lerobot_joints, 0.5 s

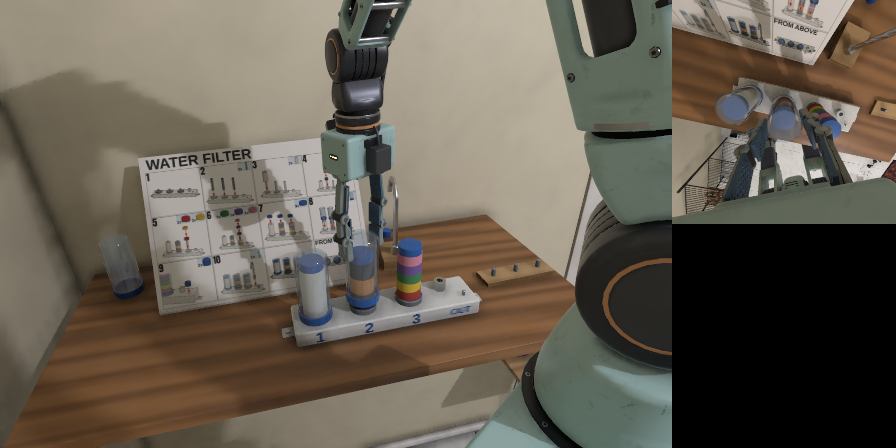R joints -16 16 -30 121 11 46 -20, 416 -78 1027, 0 0 -100, -3 -100 0, 55. Torso joints 414. Base. Camera 0 335 1367, 67 -58 -47, -68 -74 -5
{"j1.pos": -15.5, "j2.pos": 16.1, "j3.pos": -30.4, "j4.pos": 120.6, "j5.pos": 11.2, "j6.pos": 45.8, "j7.pos": -20.1, "grip.pos": 40, "t1.pos": 414.0, "forward.pos": 0.0, "left.pos": 0.0, "turn_left.pos": 0.0}

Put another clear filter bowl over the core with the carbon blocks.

{"j1.pos": -15.0, "j2.pos": 17.6, "j3.pos": -29.9, "j4.pos": 121.2, "j5.pos": 12.4, "j6.pos": 44.0, "j7.pos": -20.2, "grip.pos": 33, "t1.pos": 414.0, "forward.pos": -0.1, "left.pos": -0.1, "turn_left.pos": 0.0}
